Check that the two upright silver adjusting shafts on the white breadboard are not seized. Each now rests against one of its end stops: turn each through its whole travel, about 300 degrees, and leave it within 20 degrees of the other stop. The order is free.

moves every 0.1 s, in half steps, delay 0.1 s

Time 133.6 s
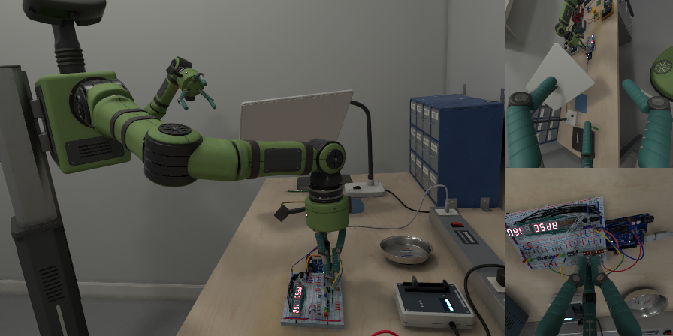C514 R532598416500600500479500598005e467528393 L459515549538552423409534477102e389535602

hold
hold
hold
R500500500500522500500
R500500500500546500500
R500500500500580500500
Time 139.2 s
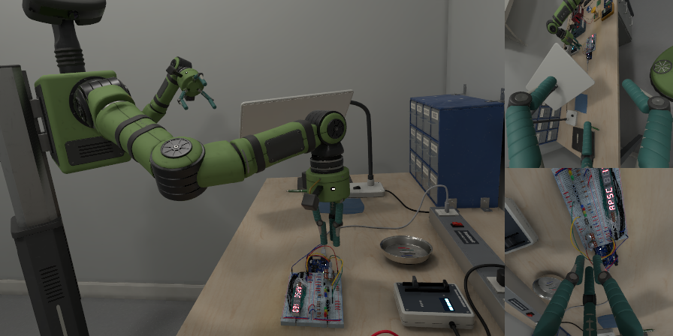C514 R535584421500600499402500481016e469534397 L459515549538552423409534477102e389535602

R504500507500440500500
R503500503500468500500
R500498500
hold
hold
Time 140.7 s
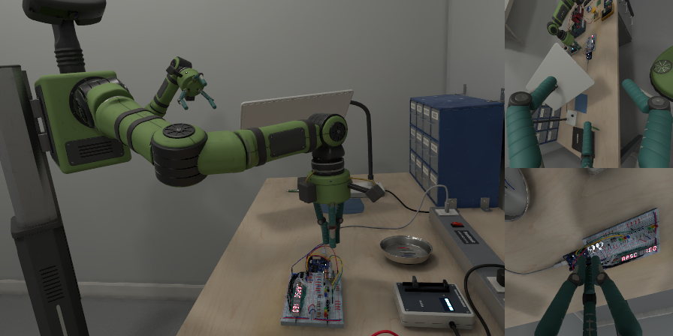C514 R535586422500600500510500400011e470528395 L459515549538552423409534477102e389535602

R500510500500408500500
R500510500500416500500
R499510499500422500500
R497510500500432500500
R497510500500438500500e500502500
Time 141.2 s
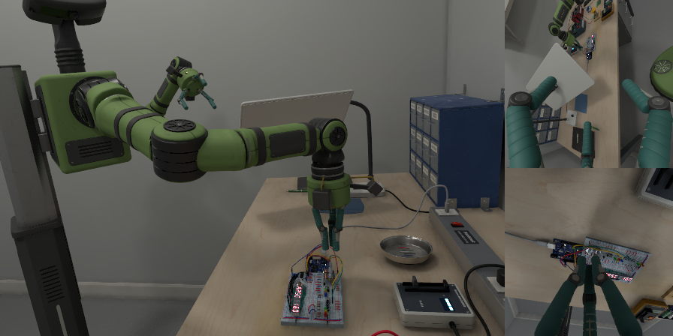C514 R534588422500600500566500425011e470527395 L459515549538552423409534477102e389535602

R499512501500450500500e499508501
R500512500500462500500
R499520499500478500500
R496526498
R496530498
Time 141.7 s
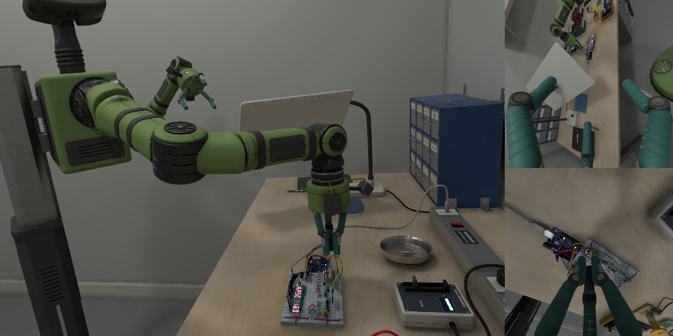C514 R534592422500600500584500445011e470528395 L459515549538552423409534477102e389535602

R497528500
R497524500500500500500
R499520501
R500512500
R500506500500500500489
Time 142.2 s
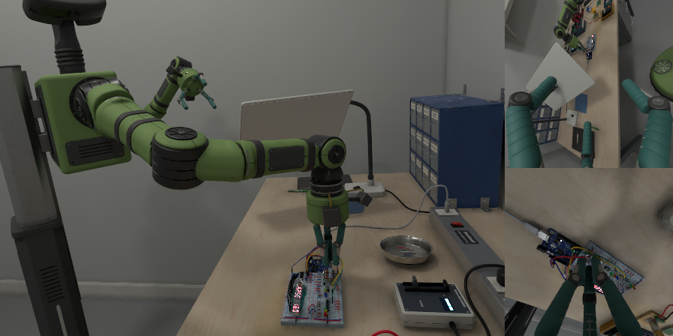C514 R533597422500600500584500445011e469531396 L459515549538552423409534477102e389535602

hold
hold
hold
hold
hold
R500500500500538500500
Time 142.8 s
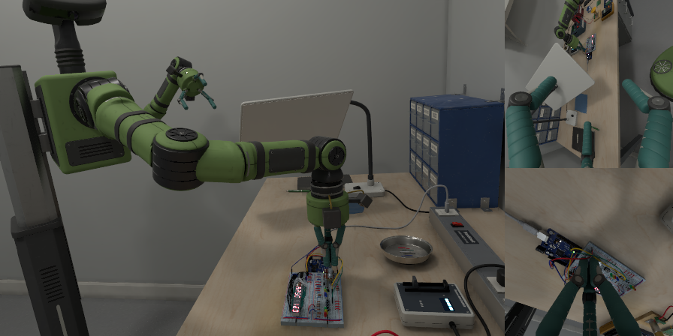C514 R534597422500600500584500445004e469531396 L459515549538552423409534477102e389535602

R500500500500574500500
R500500500500602500500
R500500500500610500500e496514504
R500500500500612500500
R500500500500612500500
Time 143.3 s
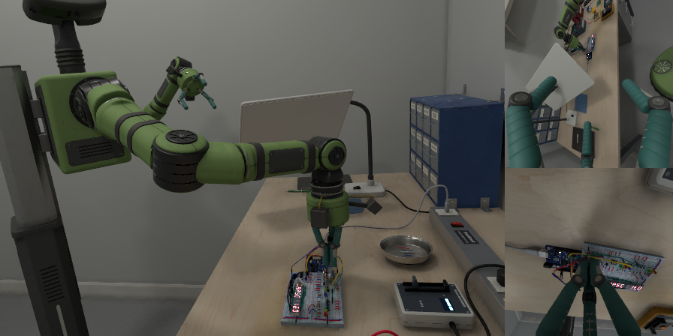C514 R534597422499600500539500408004e469533396 L459515549538552423409534478102e389535602

R500500500500610500500
R500500500500606500500
R500500500500584500500
R500500500500558500510e494512502
R500500500500530500503
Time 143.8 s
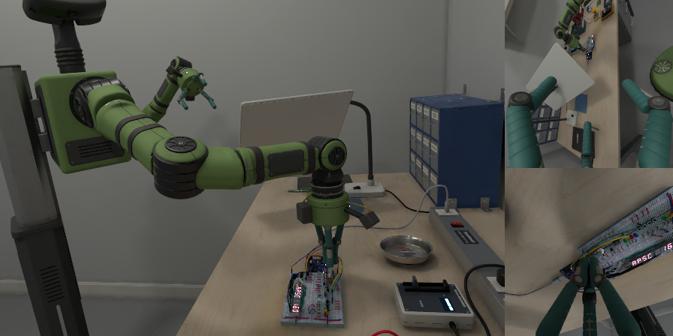C514 R534597422499600500466500406004e469535397 L459515549538552423409534478102e389535602

R500500500501506499500
R500500500501460499500
R500500500500414500500
R500500500500382500500
R500500500500372500500
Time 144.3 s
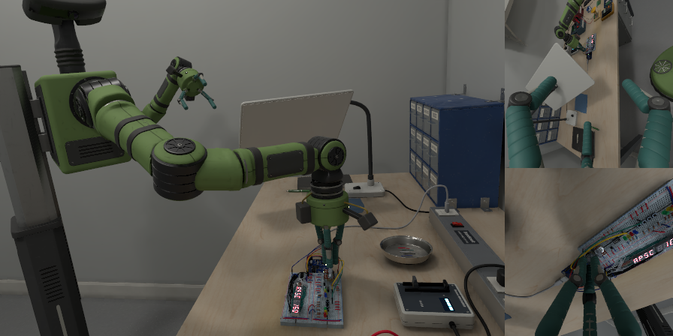C514 R533597422499600500487500401008e469534397 L459515549538552423409534477102e389535602

R500500500501370499500
R500500500501368499500e502490496
R501500501501368499500
R500500500500372500500
R500500500500402500500
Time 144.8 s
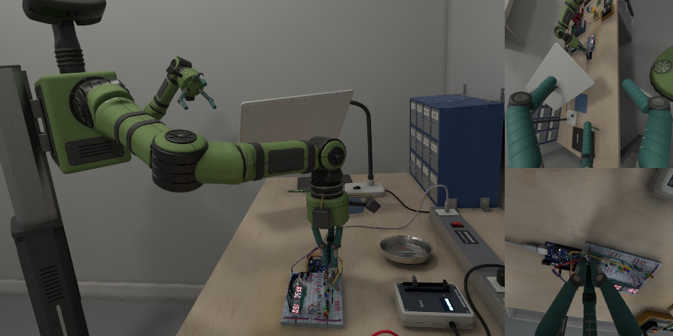C514 R533597422500600500575500434008e469531396 L459515549538552423409534477102e389535602

R500500500500436500500
R500500500500468500500
hold
hold
R500500500500500500492
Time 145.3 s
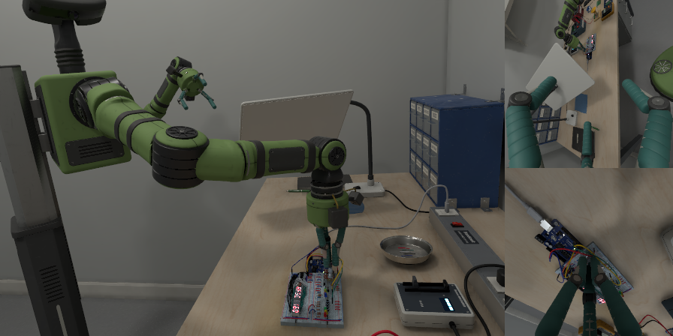C514 R533597422499600500595501467008e470530396 L459515549538552423409534478102e389535602

hold
hold
hold
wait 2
R500500500500502500500
R500500500500506500500
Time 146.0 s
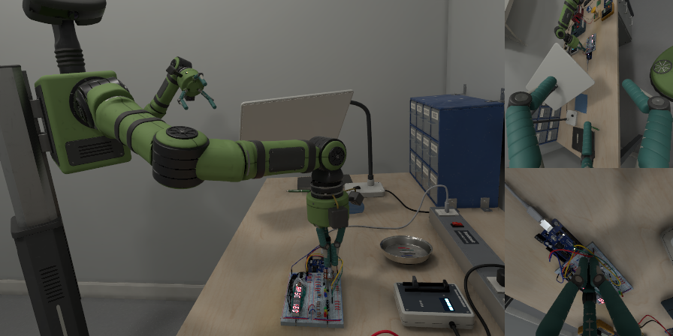C514 R533597422499600500594501467004e470530396 L459515549538552423409534477102e389535602

R500500500500516500500
R500500500500550500500
R500500500500588500500
R500500500500614500500
R500500500500624500500e494516502
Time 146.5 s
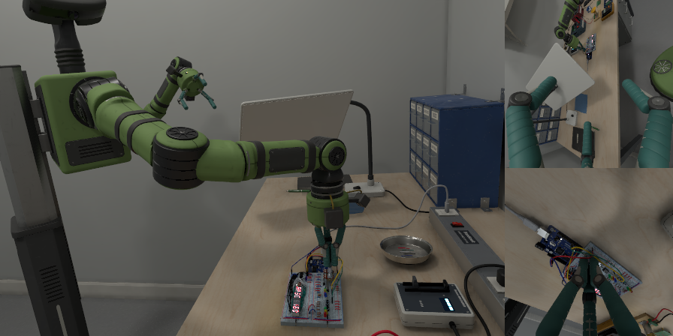C514 R533597422499600500578500437004e470531396 L459515549538552423409534477102e389535602

R500500500500628500500
R500500500500628500500
R500500500500628500500
R500500500500624500500e494518505
R500500500500596500500
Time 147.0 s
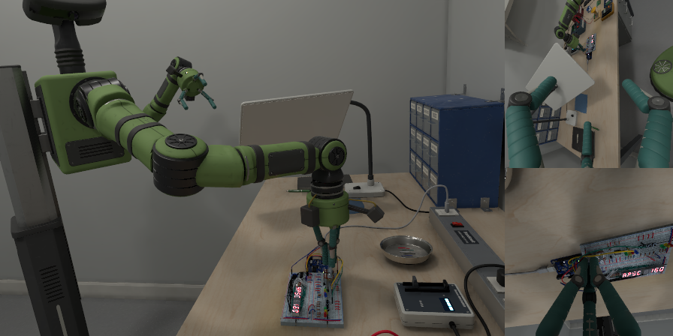C514 R533597422499600500495500400004e469534397 L459515549538552423409534477102e389535602

R500500500500564500510
R500500500500532500503
R500500500500506500500
R500500500501460499500
R500500500501414499500
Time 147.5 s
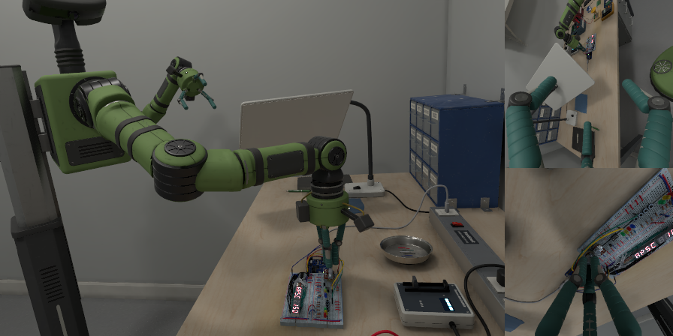C514 R533597421499600500460500408008e468535397 L459515549538552423409534478102e389535602

R500500500501382499500
R500500500500370500500
R501500501499368499500
R501500501500368500500e501492499
R501500501500368500500
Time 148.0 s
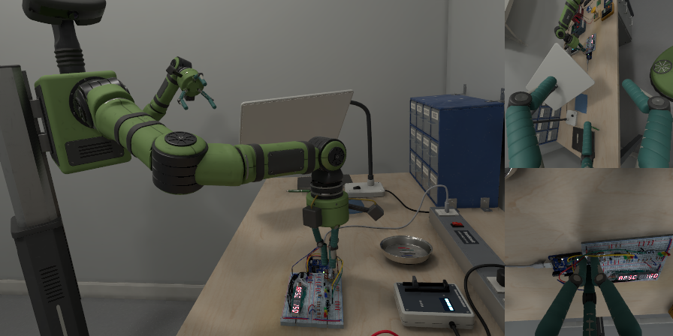C514 R533597421500600500544500410008e469531396 L459515549538552423409534477102e389535602

R500500500500374500500
R500500500500402500500
R500498500500436500500
R500498500500468500500
R500500500
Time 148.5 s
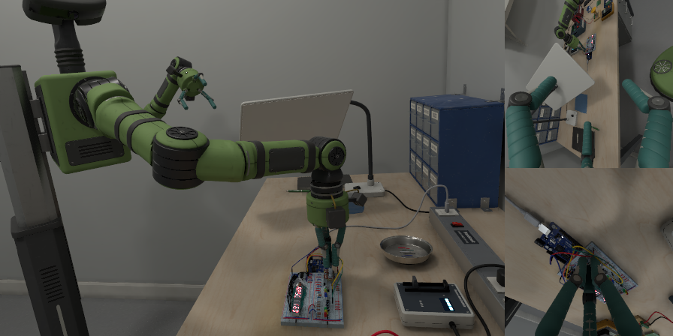C514 R533597422500600500593500464008e470530396 L459515549538552423409534477102e389535602

hold
R500502500500500500492
R500500500
hold
hold
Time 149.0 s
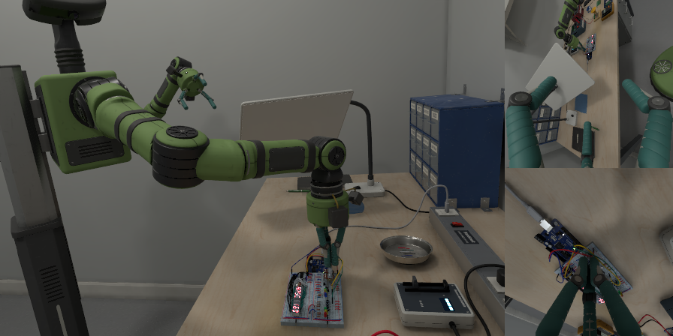C514 R534597421500600500595500467004e470530396 L459515549538552423409534477102e389535602

hold
hold
R500500500500544500500
R500500500500588500500
R500500500501622499500
R500500500501630499500e494516502
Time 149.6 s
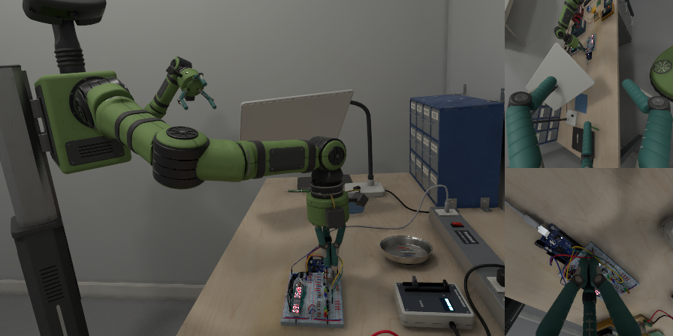C514 R533597422499600499580500440004e470531396 L459515549538552423409534477102e389535602

R500500500501630499500
R499500501500632500500
R500500500500632500500
R500500500500626500500
R500500500500598500500
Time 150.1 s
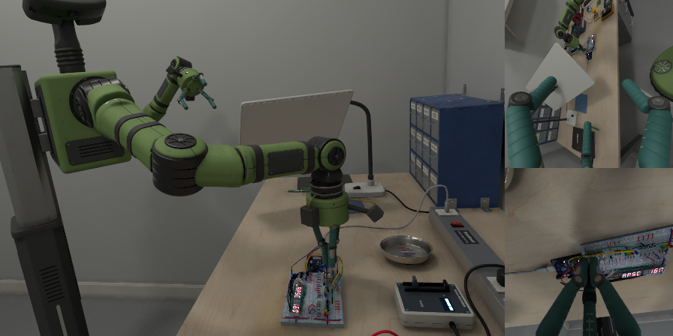C514 R533597422500600500495500400004e469534397 L459515549538552423409534478102e389535602

R500500500500566500510
R500500500500534500503
R500500500501506499500
R500500500501460499500e499500499
R500500500500414500500
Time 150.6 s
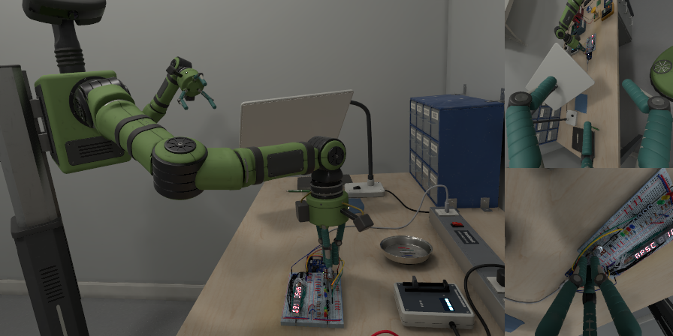C514 R533597422500600500460500408008e468535397 L459515549538552423409534477102e389535602

R500500500500382500500
R500500500500370500500
R500500500500368500500
R500500500500368500500
R500498500500368500500e503490497
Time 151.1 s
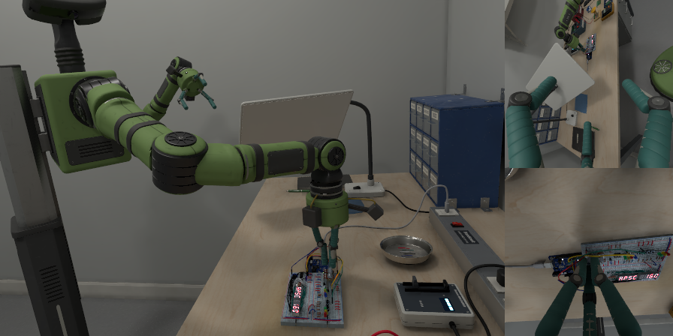C514 R533597422500600500544500410008e469531396 L459515549538552423409534477102e389535602

R500500500500374500500
R500500500500402500500
R500500500500436500500
R500500500500468500500
hold
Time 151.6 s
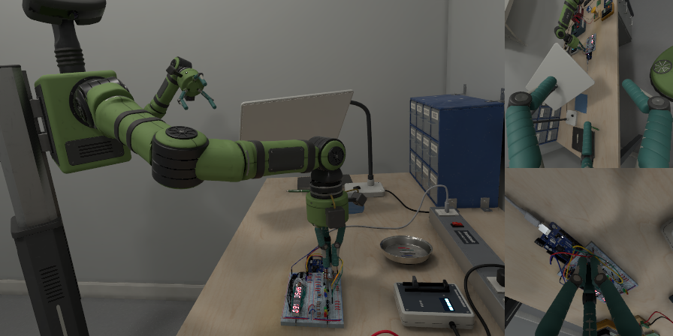C514 R533597422500600500593500464008e469530395 L459515549538552423409534477102e389535602

hold
R500500500500500500492
hold
hold
hold
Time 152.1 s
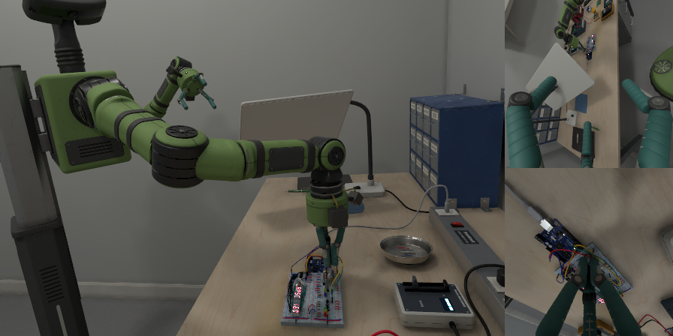C514 R533597422500600500594500467005e470530395 L459515549538552423409534477102e389535602

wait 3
R500500500500504500500
R500500500500516500500
R500500500500550500500
R500500500500588500500
R500500500501616499500
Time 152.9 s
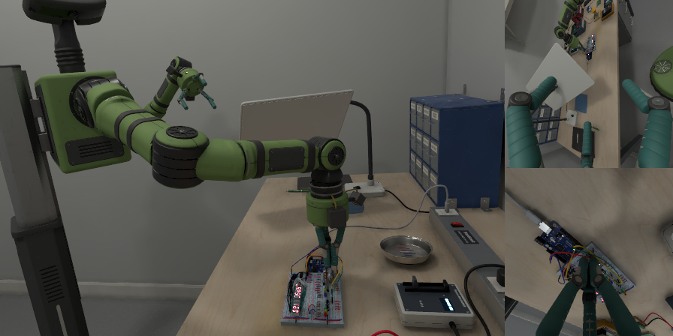C514 R533597422500600499588500452004e470530396 L459515549538552423409534477102e389535602

R500500500501626499500e493516501
R500500500501628499500
R500500500500628500500
R500500500500628500500
R500500500500624500500
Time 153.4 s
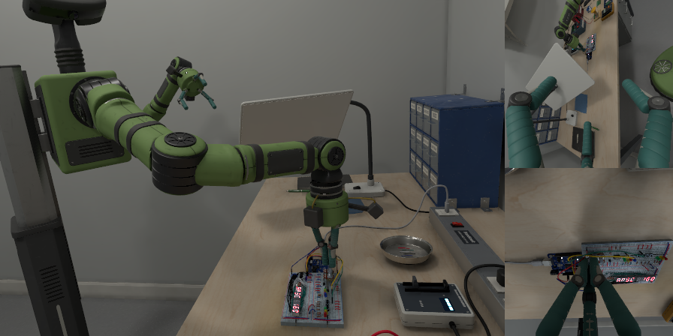C514 R533597422500600500513500401004e469533396 L459515549538552423409534477102e389535602

R500500500500596500500
R500500500500564500500
R500500500500532500500
hold
hold
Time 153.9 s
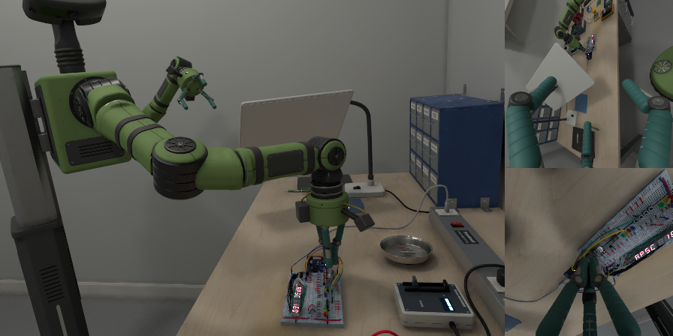C514 R533597422500600500458499409004e468535397 L459515549538552423409534477102e389535602

hold
R500500500501500499510
R500500500501500499503
R500498500
R501494499
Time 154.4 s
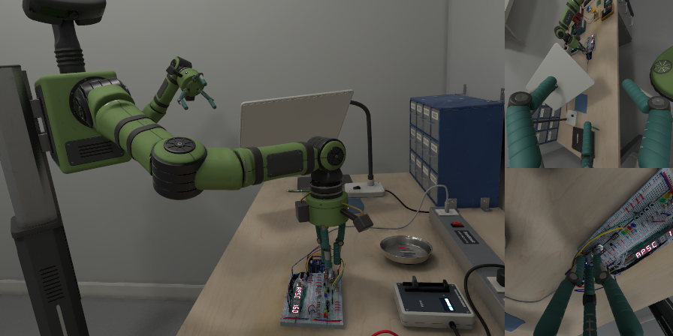C514 R533597422500600500458500409008e468535397 L459515549538552423409534478102e389535602

R503486500
R504474502
R504464502
R504458502e506490500
R504456502500500500540
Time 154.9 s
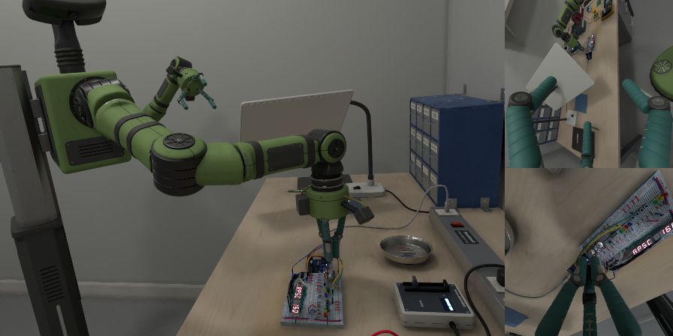C514 R534592422500600500458500409008e469532396 L459515549538552423409534477102e389535602

R504460502500500500540
R503466500499500501540
R503478500499500501540
R501486499500500500540
R500496500500500500540
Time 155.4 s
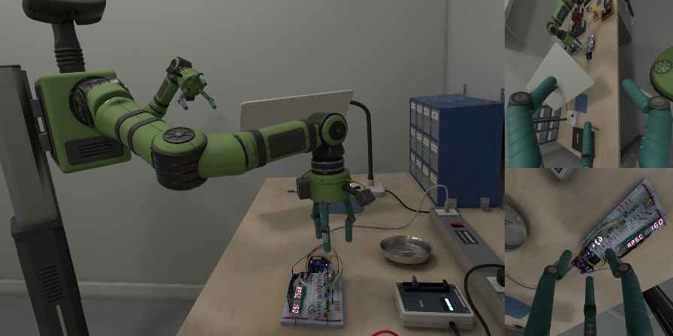C514 R535585422500600500458500409069e470530396 L459515549538552423409534478102e389535602

R500498500500500500533
hold
hold
hold
R500490500497500497500
R500478500493500493500
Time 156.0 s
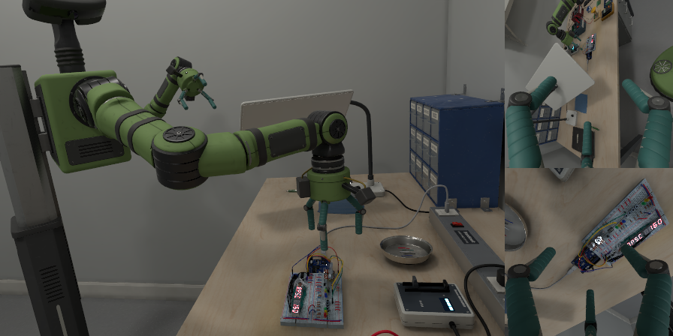C514 R535585422500600500458500409102e470530396 L459515549538552423409534477102e389535602

R500460500484500485500
R499446501477500480500
R497438503473500476500
R496438504472500474500
R495444507473500473500
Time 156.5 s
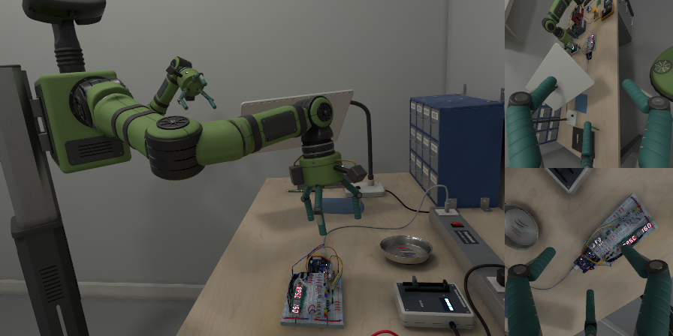C514 R535575422513598486457492410102e469522392 L459515549538552423409534478102e389535602

R494450508472500474500
R491460508473500476500
R491468508474500477500
R494478505481500482500
R497488505487500488500
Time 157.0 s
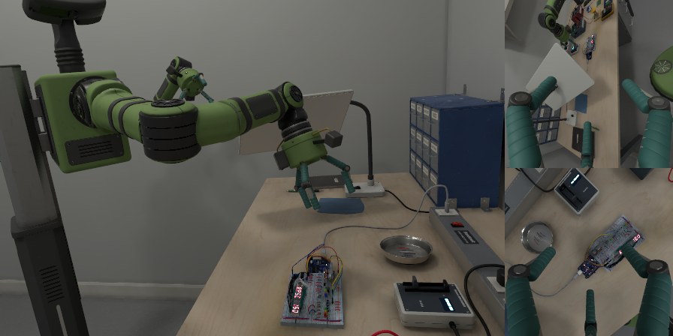C514 R533565424531589466455483413102e469518391 L459515549538552423409534478102e389535602

hold
hold
R500500500
hold
hold
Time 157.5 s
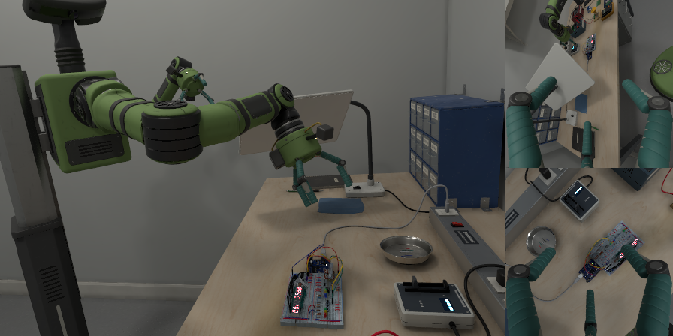C514 R533564424534586463454481413102e469519391 L459515549538552423409534478102e389535602

hold
hold
hold
hold
hold
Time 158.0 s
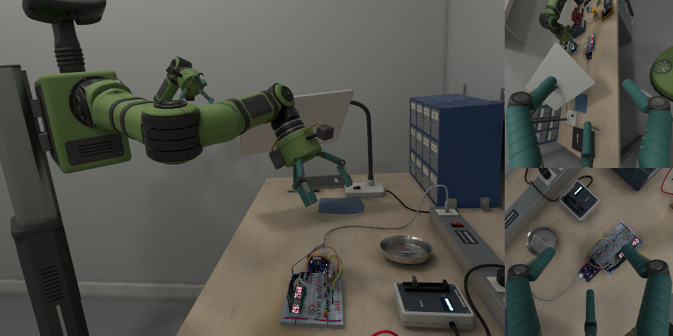C514 R533564424534586463454481413102e469519391 L459515549538552423409534477102e389535602

hold
hold
hold
hold
hold
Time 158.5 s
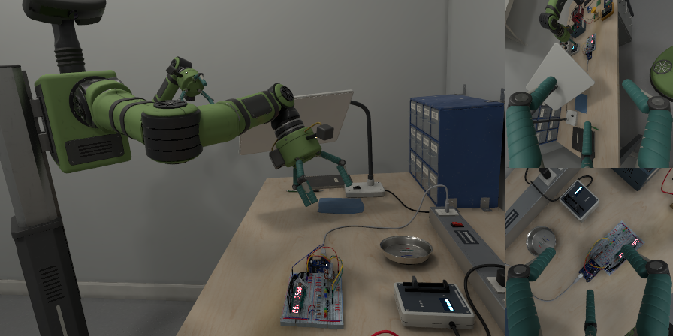C514 R533564424534586463454481413102e469519391 L459515549538552423409534477102e389535602

done
